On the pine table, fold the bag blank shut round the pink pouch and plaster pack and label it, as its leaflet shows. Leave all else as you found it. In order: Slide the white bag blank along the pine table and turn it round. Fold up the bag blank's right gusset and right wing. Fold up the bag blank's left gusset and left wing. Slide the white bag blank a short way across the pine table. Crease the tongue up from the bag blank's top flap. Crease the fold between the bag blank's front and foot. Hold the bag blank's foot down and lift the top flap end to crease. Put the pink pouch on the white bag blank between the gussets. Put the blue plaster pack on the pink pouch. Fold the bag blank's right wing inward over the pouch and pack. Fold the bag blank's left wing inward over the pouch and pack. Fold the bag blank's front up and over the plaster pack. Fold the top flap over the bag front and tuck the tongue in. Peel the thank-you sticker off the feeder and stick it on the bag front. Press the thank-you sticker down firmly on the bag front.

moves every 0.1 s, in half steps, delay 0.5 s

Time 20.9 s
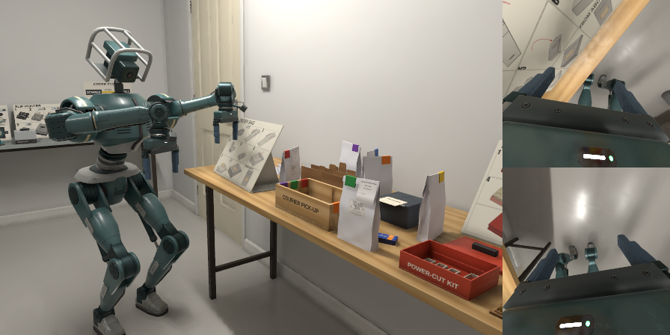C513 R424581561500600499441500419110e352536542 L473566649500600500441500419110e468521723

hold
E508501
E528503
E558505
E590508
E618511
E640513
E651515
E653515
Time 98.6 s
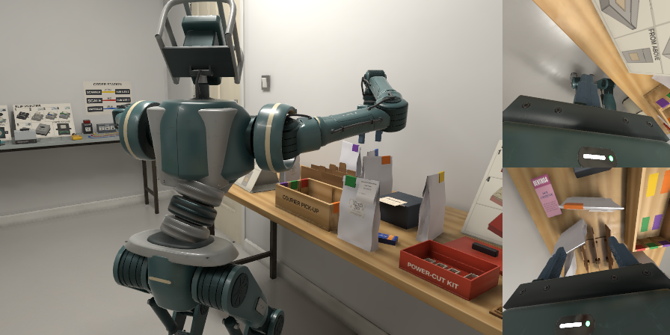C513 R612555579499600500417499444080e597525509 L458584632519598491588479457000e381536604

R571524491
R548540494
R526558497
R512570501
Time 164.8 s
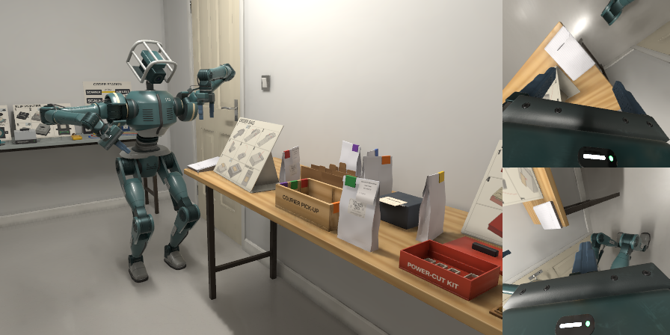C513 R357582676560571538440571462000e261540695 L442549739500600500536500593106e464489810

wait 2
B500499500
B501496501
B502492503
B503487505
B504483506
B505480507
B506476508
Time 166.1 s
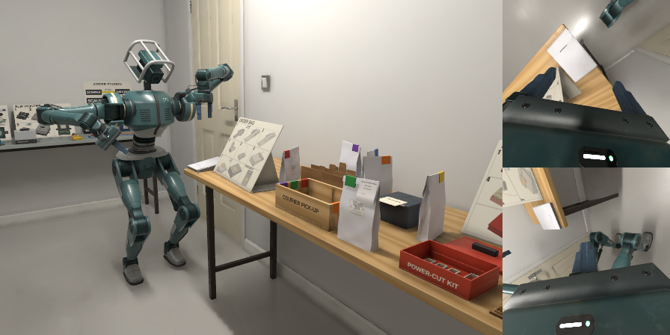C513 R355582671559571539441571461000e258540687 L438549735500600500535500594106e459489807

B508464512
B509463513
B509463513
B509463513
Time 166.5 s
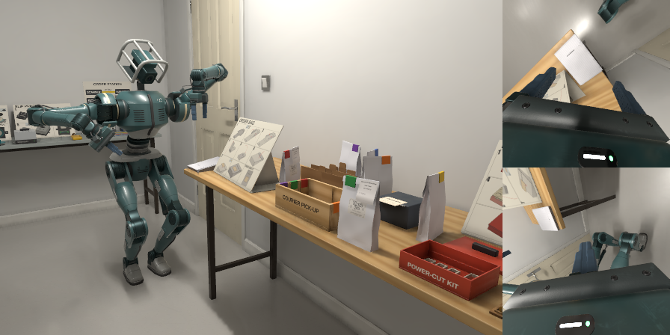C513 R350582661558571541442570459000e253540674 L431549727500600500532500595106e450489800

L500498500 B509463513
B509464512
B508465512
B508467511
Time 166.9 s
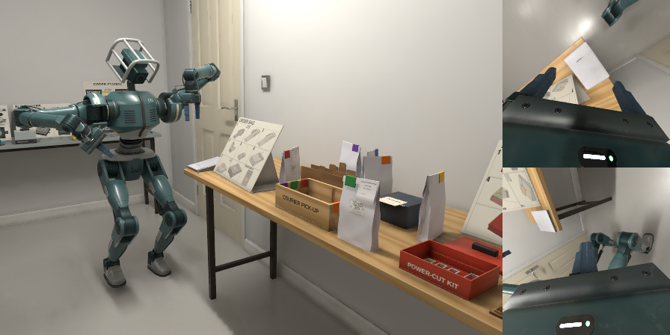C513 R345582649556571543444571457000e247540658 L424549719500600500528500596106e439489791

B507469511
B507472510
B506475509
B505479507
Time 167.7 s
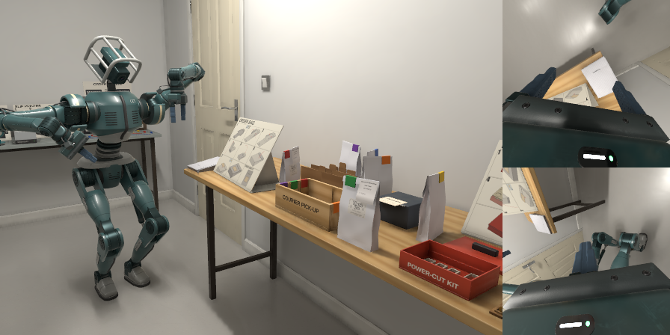C513 R337582625553571546447571453000e239540628 L411549700500600500522500598106e421489774

hold
B503497502
B508492504
B513487507
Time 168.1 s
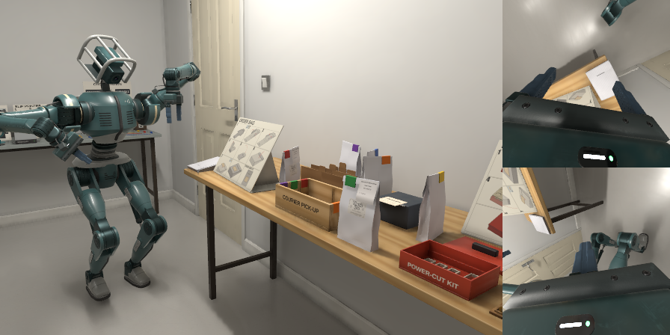C513 R335582619552571547448571452000e237540621 L407549695500600500520500598106e417489770

B518482509
B523478511
B527475514
B530472516
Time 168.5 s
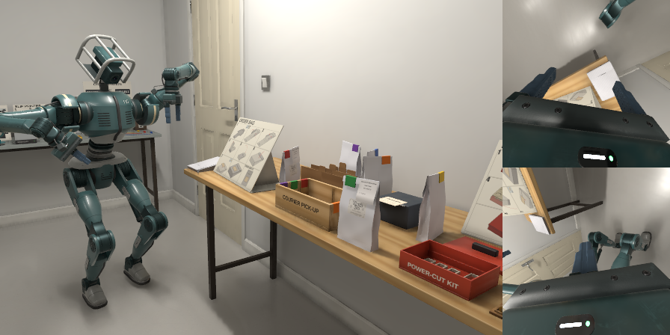C513 R336581617552571548448570452000e238540618 L408549694500600500519500598106e417489768

B532469517
B535467518
B538465519
R502502499 B539464519
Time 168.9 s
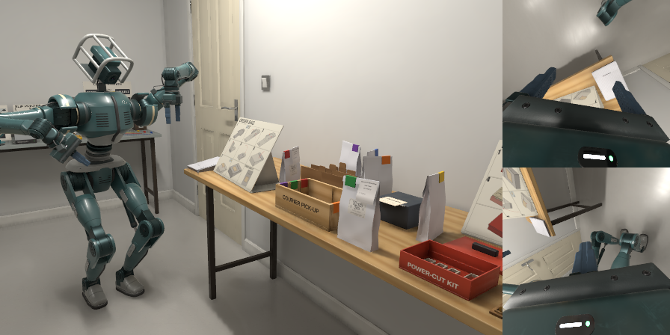C513 R341581605550571549450571450000e242540602 L410549684500600500516500599106e417489758

B539463520
B538464520
B537465519
B535467518
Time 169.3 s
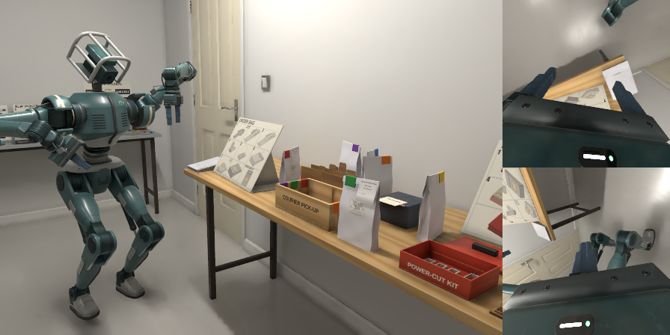C513 R348582588548571552452571448000e251540578 L413549671500600500511500599106e417489743

B533469517
B530472515
B527475513
B522479512
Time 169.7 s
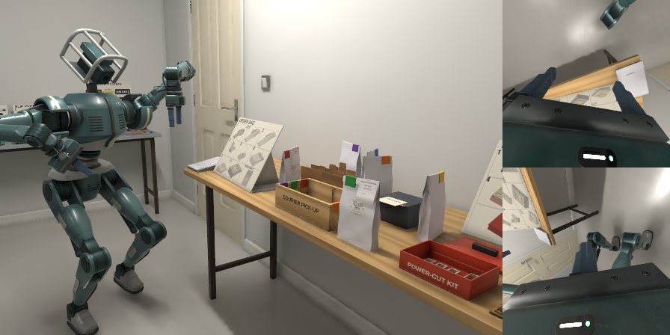C513 R359582568545571555455571445000e263540552 L419549654500600500505500600106e418489727

B518483510
B513487507
B509492504
hold
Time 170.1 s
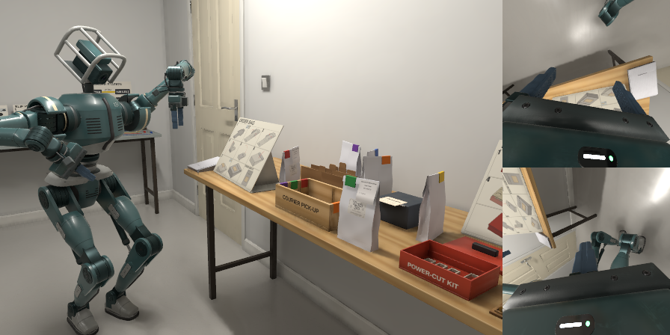C513 R370582549542571557458571443000e273540531 L425549638500600500500500600106e420489713

B502498501
B504497502
B508494503
B512492504
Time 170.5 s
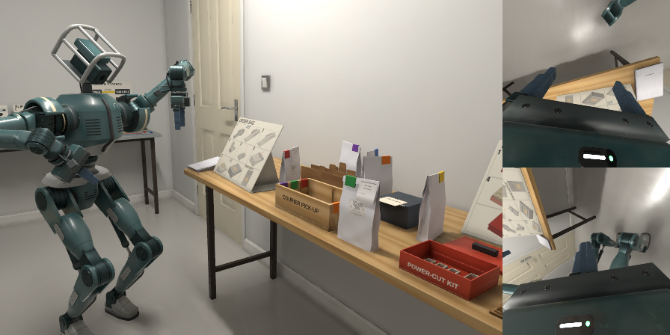C513 R374582542540571558460571442000e278540522 L428549632500600501497499600106e421489707

B515489505
B518487507
B522484508
B525482509
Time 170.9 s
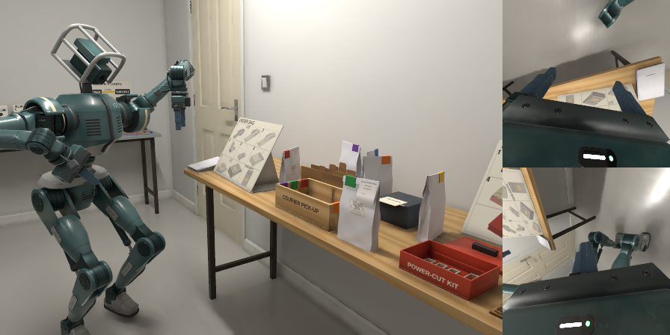C513 R375582541540571558460571442000e280540519 L428549632500600500497500600106e421489706

B528481511
B531479512
B534477513
B536474513
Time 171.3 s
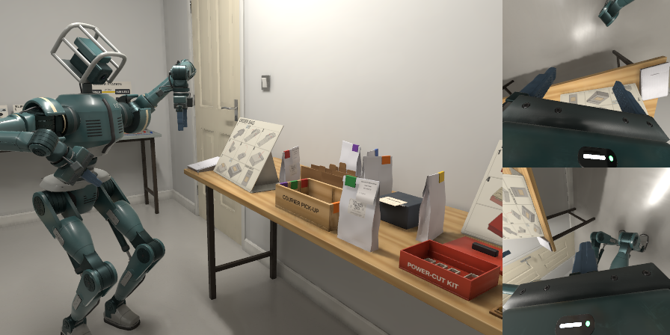C513 R381582534539571559461571441000e286540510 L432549626500600500495500600106e424489699

B538473514
B542471516
B544470517
B546468517
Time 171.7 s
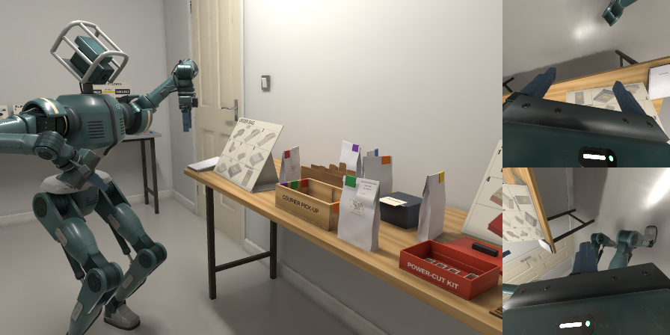C513 R393582520537571560463571439000e298540494 L441549614500600500491500600106e429489688

B547467517
B549466518
B551465519
B552464520
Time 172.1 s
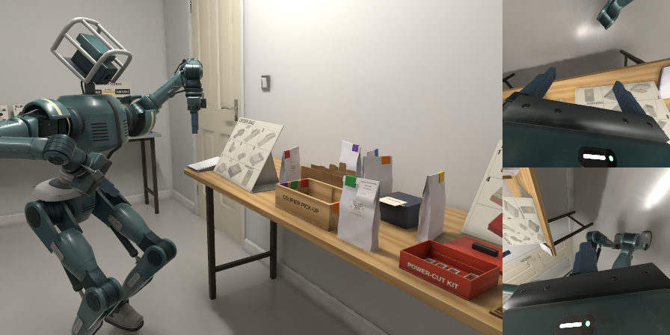C513 R407582506534571562466571438000e315540473 L450549602500600500487500599106e437489673

B554463520
B555463520
B556462521
B555462521
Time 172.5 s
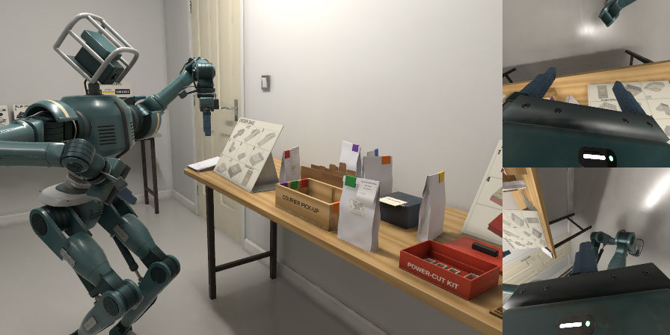C513 R428582485530571564470571436000e337540449 L466549583500600500481500598106e447489655

B556461521
B556461521
B556461521
B556462521
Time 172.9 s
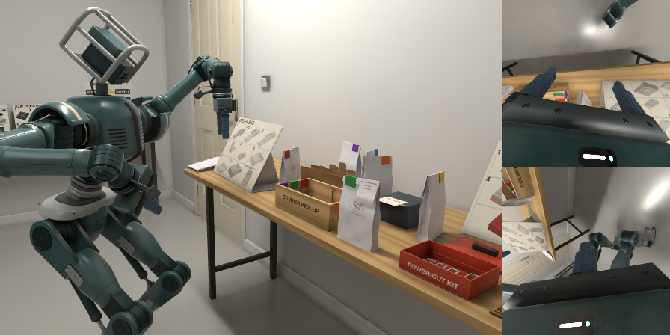C513 R451582466526571566474571434000e362540424 L483549566500600500475500597106e459489637

B556462521
B555462520
B553463520
B553463520
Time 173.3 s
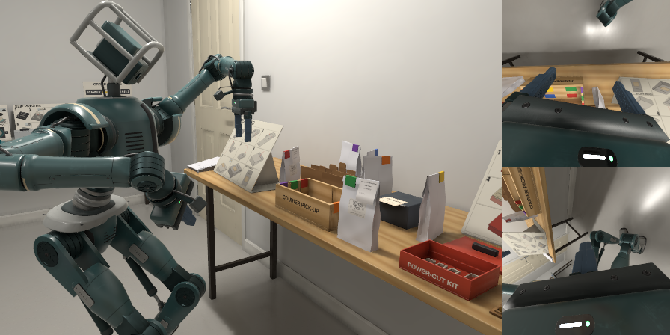C513 R473582450522571567478571433000e390540400 L499549551500600500469500595106e473489619

B552465519
B550466518
B548467518
B546468517
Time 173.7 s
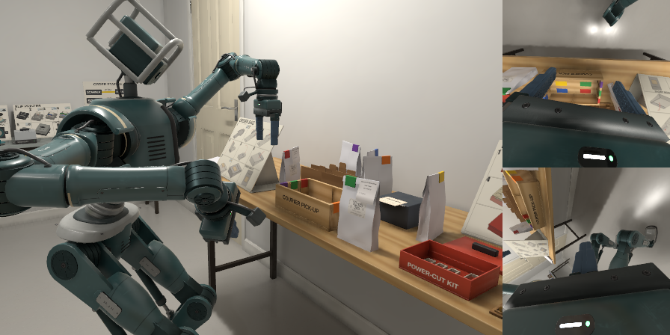C513 R501582431518571568482571431000e418540379 L520549534500600500463500593106e487489602

B543470516
B542471516
B539473515
B536475514
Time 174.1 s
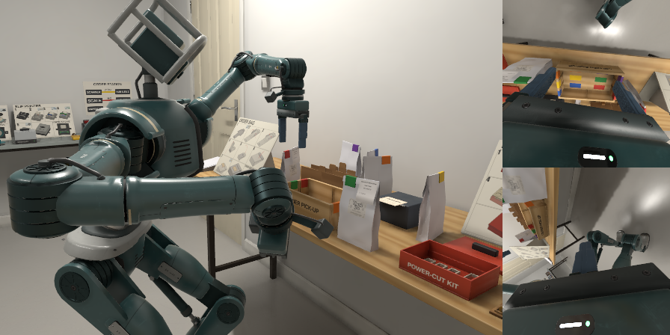C513 R525582418514571569486571430000e445540360 L538549522500600500458500591106e502489587

B533476512
B531478511
B528481510
B524483509
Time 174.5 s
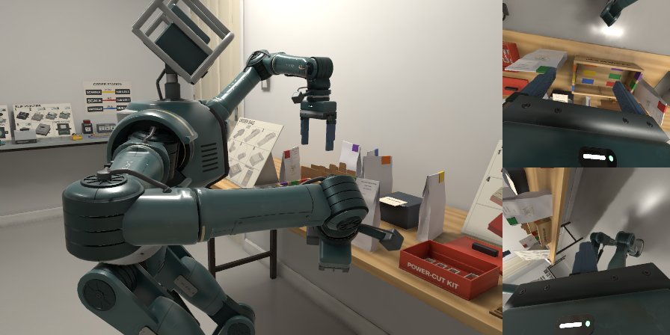C513 R544582409511571570489571430000e469540347 L552549513500600501454500589106e514489576

B521485508
B518487507
B515490506
B511492504
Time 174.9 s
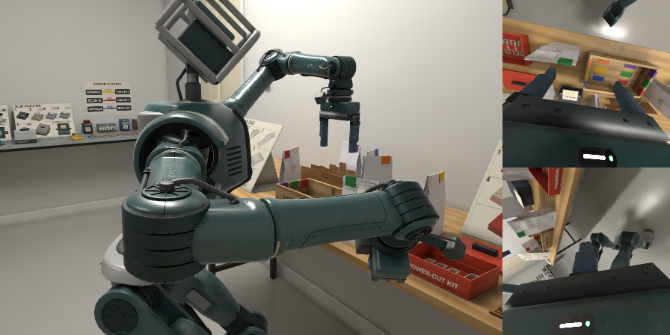C513 R562582400508571570492571430000e487540337 L566549505500600501450499587106e524489568

B508494503
hold
hold
hold
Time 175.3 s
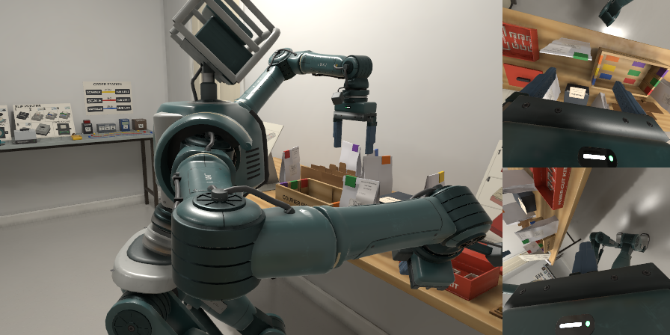C513 R571582397506571570494571429000e498540331 L572549502500600501448500586106e530489563

hold
hold
L514514510505500503500
L527530522511500507500
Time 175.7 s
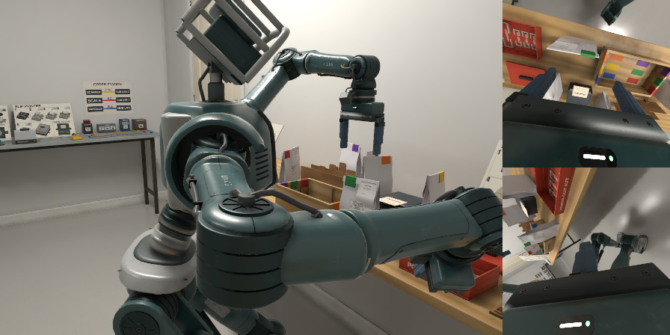C513 R574582396506571570494571429000e500540330 L575549500500600500448500585106e531489562

L543548534516500510500
L551558541520498512500
L558566545523498514500
L560566547523500514500
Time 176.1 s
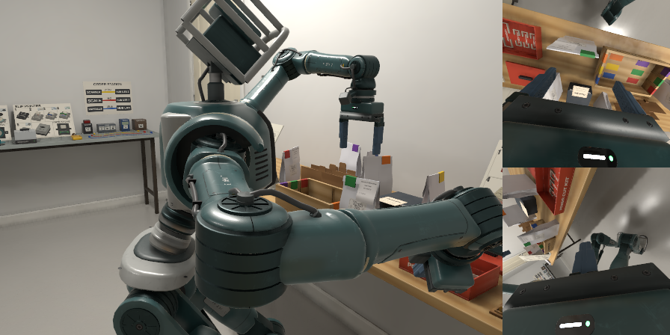C513 R573582396506571570494571429000e500540330 L575549501500600501448499585106e532489561

L556562544522500512500e553550471
L549554540520500512500
L544550535518500511500
L541546532516500509500
